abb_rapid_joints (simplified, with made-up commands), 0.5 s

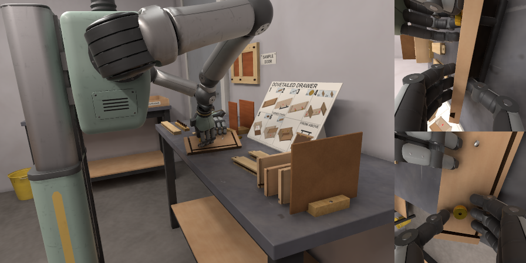R joints 105 -9 -118 103 -28 -8 -80, 381 254 860, 6 54 -84, 20 -83 -52, 30, tips 0 -25 145, 23 23 147, 0 23 147, -23 23 147. L joints 75 70 -99 86 -49 56 24, 476 287 854, -8 -88 -47, -1 47 -88, 12, tips 0 15 144, 23 -14 146, 0 -15 146, -23 -16 145. Torso joints 679. Base. Camera 41 -772 1141, 29 93 -22, 95 -32 -7
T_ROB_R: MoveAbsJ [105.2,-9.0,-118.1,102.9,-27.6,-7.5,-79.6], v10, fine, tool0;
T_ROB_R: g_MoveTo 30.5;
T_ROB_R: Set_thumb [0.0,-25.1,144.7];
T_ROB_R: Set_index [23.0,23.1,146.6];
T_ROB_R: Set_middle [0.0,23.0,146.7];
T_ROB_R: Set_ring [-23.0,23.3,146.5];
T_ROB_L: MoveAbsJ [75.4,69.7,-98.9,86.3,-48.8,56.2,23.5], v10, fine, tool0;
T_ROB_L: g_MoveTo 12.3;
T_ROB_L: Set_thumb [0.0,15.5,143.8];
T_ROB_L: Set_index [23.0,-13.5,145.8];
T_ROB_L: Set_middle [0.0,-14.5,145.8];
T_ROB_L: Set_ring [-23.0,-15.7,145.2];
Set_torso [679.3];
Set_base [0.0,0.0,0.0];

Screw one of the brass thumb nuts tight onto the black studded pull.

T_ROB_R: MoveAbsJ [105.7,-10.7,-117.8,101.5,-29.6,-6.5,-78.2], v20, fine, tool0;
T_ROB_R: g_MoveTo 9.1;
T_ROB_R: Set_thumb [0.0,-19.9,144.6];
T_ROB_R: Set_index [23.0,15.6,146.6];
T_ROB_R: Set_middle [0.0,16.9,146.7];
T_ROB_R: Set_ring [-23.0,15.8,146.5];
T_ROB_L: MoveAbsJ [75.5,69.5,-99.0,86.1,-49.0,56.4,23.6], v10, fine, tool0;
T_ROB_L: g_MoveTo 0.0;
T_ROB_L: Set_thumb [0.0,-5.9,133.3];
T_ROB_L: Set_index [23.0,-7.4,143.4];
T_ROB_L: Set_middle [0.0,-3.1,141.4];
T_ROB_L: Set_ring [-23.0,0.1,138.9];
